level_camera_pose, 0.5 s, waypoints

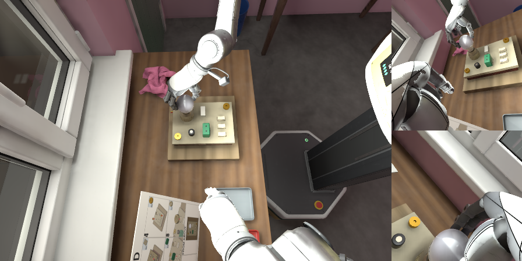R -57 697 386, 0 100 -1, -94 0 -34, 51, tips 13 16 134, 26 84 136, 7 83 135, -11 47 60. L 45 583 21, 0 100 0, 51 0 -86, 74, tips 9 10 133, 16 -112 134, 6 -47 80, -11 -43 71. Base. Camera 871, -3 93 37, 100 3 0
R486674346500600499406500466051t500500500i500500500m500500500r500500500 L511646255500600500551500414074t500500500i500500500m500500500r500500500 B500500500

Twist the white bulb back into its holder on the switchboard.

R486673346500600501402500478037t502519498i499490498m499491498r500499500 Lm500501500
